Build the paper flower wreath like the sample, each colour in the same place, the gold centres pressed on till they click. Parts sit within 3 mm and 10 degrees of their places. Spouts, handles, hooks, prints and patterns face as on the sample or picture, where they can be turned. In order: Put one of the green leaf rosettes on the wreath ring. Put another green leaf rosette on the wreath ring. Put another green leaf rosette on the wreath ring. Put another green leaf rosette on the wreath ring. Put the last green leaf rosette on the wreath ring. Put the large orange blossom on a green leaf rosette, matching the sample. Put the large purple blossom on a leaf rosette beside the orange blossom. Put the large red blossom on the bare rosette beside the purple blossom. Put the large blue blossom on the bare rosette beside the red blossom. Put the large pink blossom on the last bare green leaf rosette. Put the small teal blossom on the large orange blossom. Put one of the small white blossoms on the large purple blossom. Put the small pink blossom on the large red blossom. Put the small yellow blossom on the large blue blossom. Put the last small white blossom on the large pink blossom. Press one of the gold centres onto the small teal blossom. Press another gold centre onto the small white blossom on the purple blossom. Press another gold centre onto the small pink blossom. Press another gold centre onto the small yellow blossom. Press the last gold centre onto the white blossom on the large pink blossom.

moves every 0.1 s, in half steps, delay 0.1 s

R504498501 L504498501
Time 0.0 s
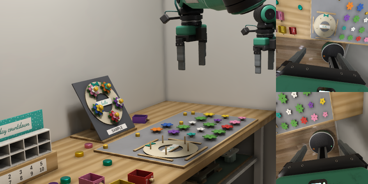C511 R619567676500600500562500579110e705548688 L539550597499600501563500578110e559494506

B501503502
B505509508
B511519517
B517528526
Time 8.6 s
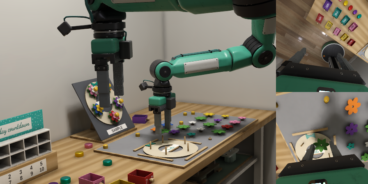C511 R515610630499600501556500583053e607545651 L482550478499600500519500598110e542494406

hold
hold
hold
R504506503
R504512501498500498500
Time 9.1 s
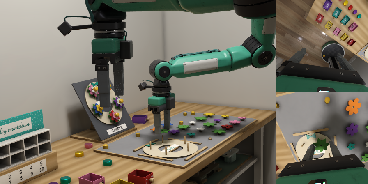C511 R515611630499600501556500583053e607545650 L482550478499600500519500598110e542494406

R504514501
R502514500
R502516500
R502520500
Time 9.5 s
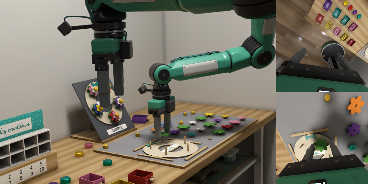C511 R516614630500600500556500583053e606546650 L482550478499600500519500598110e542494406

R504522503
R502522500
R502520500
R502514500
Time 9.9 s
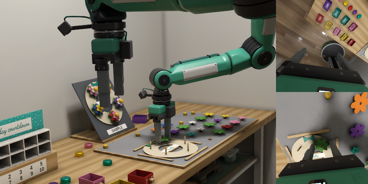C511 R516619630501600500556500583053e606546648 L482550478499600500519500598110e542494406

hold
R502502500
hold
hold
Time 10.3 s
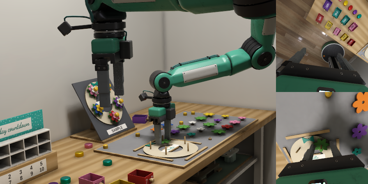C511 R516620630500600500556500583053e606546648 L482550478499600500519500598110e542494406

R502498500500500500510
R502498500500500500507
hold
hold
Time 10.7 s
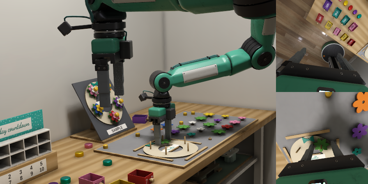C511 R516620630501600500556500583060e606546648 L482550478499600500519500598110e542494406

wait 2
R502480502
R503460505
R507448514500502502500
R515452528500502500503
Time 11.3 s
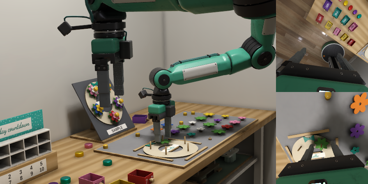C511 R516615631500600500556500583060e607545650 L482550478499600500519500598110e542494406

R528468553500502500500
R538488573
R548498594500502500500
R552500603500502500500
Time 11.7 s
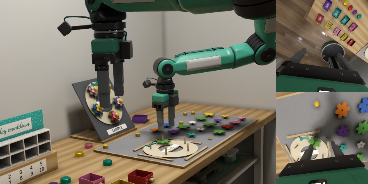C511 R522610642500600500557500582063e615541658 L482550478499600500519500598110e542494406

R554500607500502500500
R552502605500504500500e544460552
R550512596
R543522580
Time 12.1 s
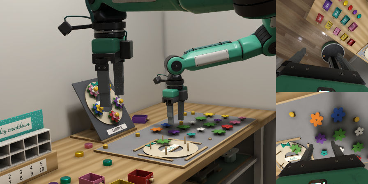C511 R532610664500600500559500581063e624533669 L482550478499600500519500598110e542494406

R531524559
R521520539502502500500
R511512517
hold
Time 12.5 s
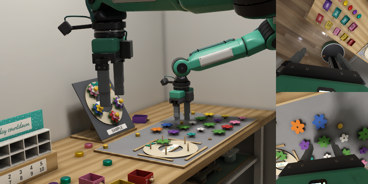C511 R538615675500600500559500580063e627531671 L482550478499600500519500598110e542494406

hold
hold
hold
R502508498
R502518498498498500500
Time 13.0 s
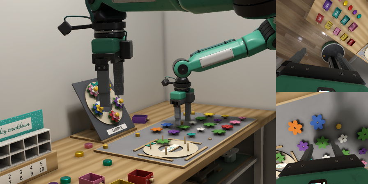C511 R538616675500600500559500580063e627531670 L482550478499600500519500598110e542494406

R502522498
R502516500
R502510500
R502504500
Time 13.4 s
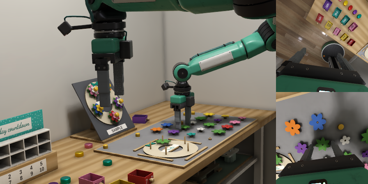C511 R538620675500600499559500581063e626533669 L482550478499600500519500598110e542494406

hold
hold
R502498500500500500487
hold
hold
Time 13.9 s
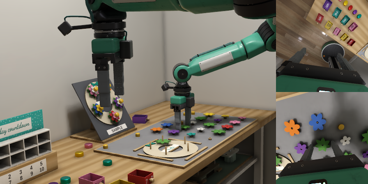C511 R538620675500600499559500581053e626533669 L482550478499600500519500598110e542494406

hold
hold
R502500500500500502496
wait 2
R502482498
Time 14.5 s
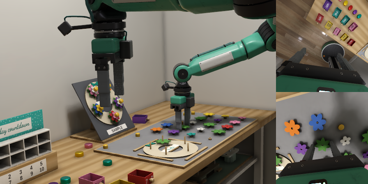C511 R538620675499600499559501581053e626533669 L482550478499600500519500598110e542494406

R500466498
R500452490500504500500
R499454473500508500500
R498468453500512500500
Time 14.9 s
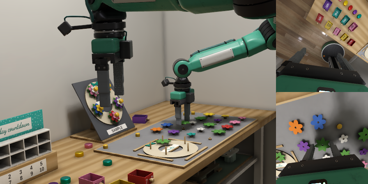C511 R538613673499600499560501580053e628531671 L482550478499600500519500598110e542494406

R497486434500516498500
R497498416500518498500
R493500405500518500500
R493500403500518500500
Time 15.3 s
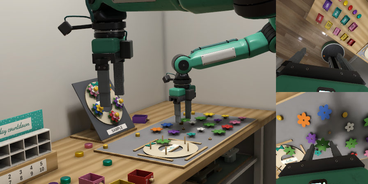C511 R537610659500600500569500573053e628536663 L482550478499600500519500598110e542494406

R495498403500518500500
R495498403500518500500
R495500405500520500500
R496502411500520500500
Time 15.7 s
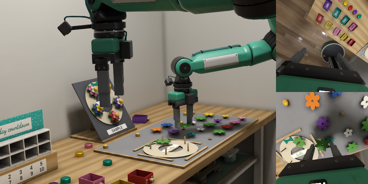C511 R535610639500600500578500563053e627544651 L482550478499600500519500598110e542494406

R497504426500518500500
R499504447500512500500
R499502467500510500500
R500500488
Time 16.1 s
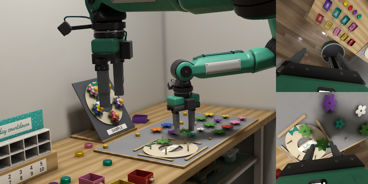C511 R534611625501600500584499554053e625547642 L482550478499600500519500598110e542494406

R501500496
hold
hold
R504504503500500502500
R504508503
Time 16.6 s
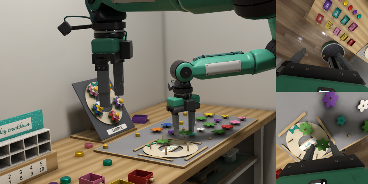C511 R534611624501600500585499552053e625548641 L482550478499600500519500598110e542494406

R504512503
R502514500
R502518500
R504520501
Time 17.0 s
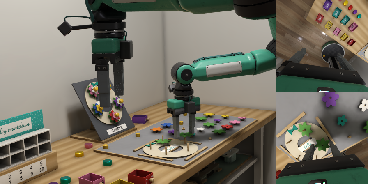C511 R534614624500600500585500552053e626548640 L482550478499600500519500598110e542494406

R504522501
R502524500
R502520500
R502514500
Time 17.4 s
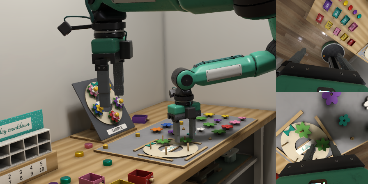C511 R534619624500600500585500552053e625548639 L482550478499600500519500598110e542494406

hold
hold
R502500502500500502510
R502500502500500500507
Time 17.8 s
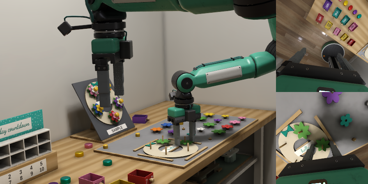C511 R534620624500600500585500552053e625548639 L482550478499600500519500598110e542494406

R502500502500500500500
hold
hold
hold
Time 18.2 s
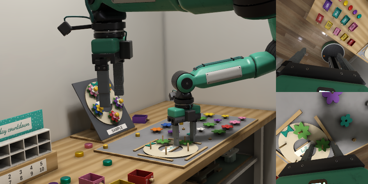C511 R534620624500600500585500552060e625548639 L482550478499600500519500598110e542494406

R502480500e498496510
R504460501
R510448510500494500500
R524450521500488500503
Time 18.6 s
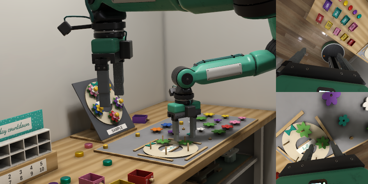C511 R535614624500600500585500553060e626547642 L482550478499600500519500598110e542494406

R543468537500478500500
R561488553500472500500
R575498564500470500500
R583498572500468500500
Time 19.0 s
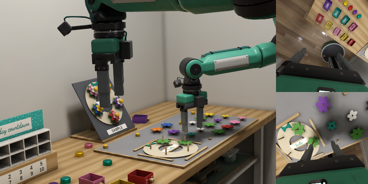C511 R546610634500600500574500568063e637540654 L482550478499600500519500598110e542494406

R587500575500468500500
R587502575500468500500
R578512567498468500500
R566524556498470500500
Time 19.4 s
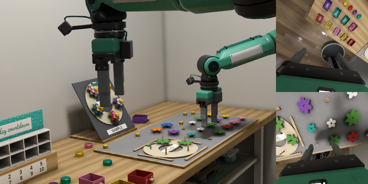C511 R563611649499600500556500583063e649525668 L483550478499600500519500598110e542494406

R550526543500476498500
R533520527502484500500
R516510513500492500500
hold
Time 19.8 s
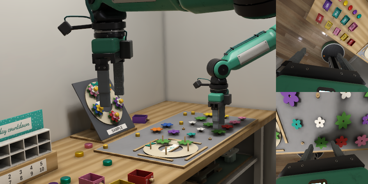C511 R570615655500600500545500589063e652519673 L482550478499600500519500598110e542494406

hold
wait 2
R502502498
R501508496502500500500
R501512494
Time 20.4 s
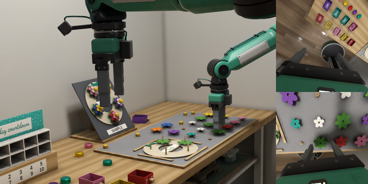C511 R570616655500600500545500589063e652519672 L482550478499600500519500598110e542494406

R501512494
R501512496
R500512500
R500510500
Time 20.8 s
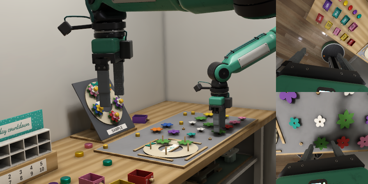C511 R570618654500600500545500589063e652521671 L482550478499600500519500598110e542494406

R502508500
hold
R502502500
R502500500500500500486
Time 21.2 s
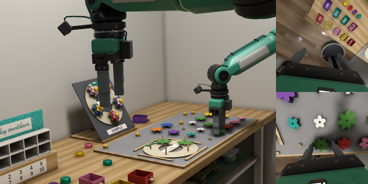C511 R570620654500600500545500589063e651522670 L482550478499600500519500598110e542494406

hold
hold
hold
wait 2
R502482498
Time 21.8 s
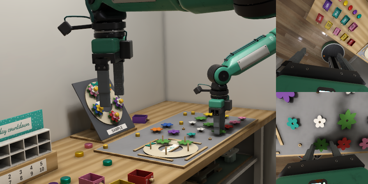C511 R570620654500600500545500589053e651522670 L482550478499600500519500598110e542494406

R500466498
R492454488
R484454476500502500500
R468468455500504500500
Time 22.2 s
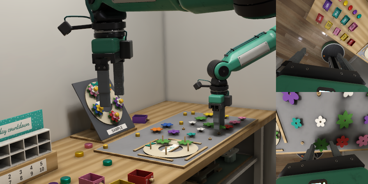C511 R569613653500600501545500589053e652520672 L482550478499600500519500598110e542494406

R456488436500506500500
R446496417500506500500
R441498408500506500500
R438500404500506500500
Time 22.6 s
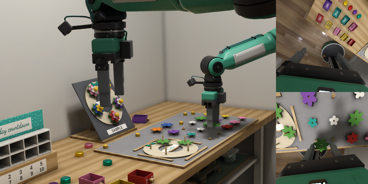C511 R559610639500600501549499587053e644531662 L482550478499600500519500598110e542494406

R436500403498506502500e437562438
R436500403498506502500e433556437
R437500407500506500500
R444500415500506500500
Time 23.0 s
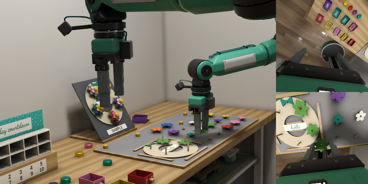C511 R546611619500600500553500585053e631543649 L482550478499600500519500598110e542494406

R452502427500506500500
R466504446
R480504467500502502500
R493502486500502502500
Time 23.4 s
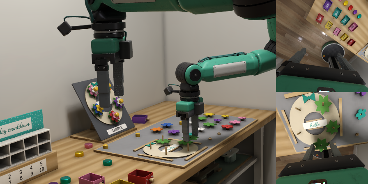C511 R536611605501600501555499583053e623549639 L482550478499600500519500598110e542494406

hold
hold
R502498502
hold
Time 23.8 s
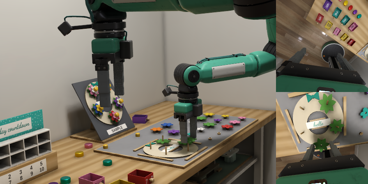C511 R536611604500600500556500583053e622549639 L482550478499600500519500598110e542494406

hold
hold
hold
R502500502
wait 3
R502500502
R502504502498502500500
R502510502
R504514503
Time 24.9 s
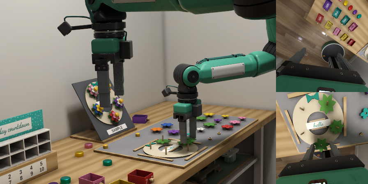C511 R535613604500600500557500582053e622549638 L482550478499600500519500598110e542494406

R504516503
R502520500
R502522500
R502524500
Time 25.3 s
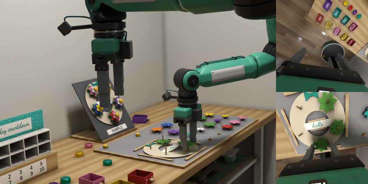C511 R535617604500600500557500582053e622549638 L482550478499600500519500598110e542494406

R502520502
R504514503
R502506502
R502502500
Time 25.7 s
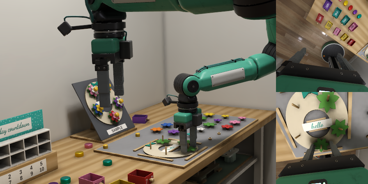C511 R535620605500600500557500582053e622549637 L482550478499600500519500598110e542494406

hold
hold
R502498500500500500510
R502498502500500500507
hold
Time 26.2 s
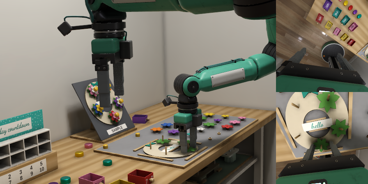C511 R535620604500600500557500582063e622549637 L482550478499600500519500598110e542494406

R502500502
hold
hold
hold
R502480500
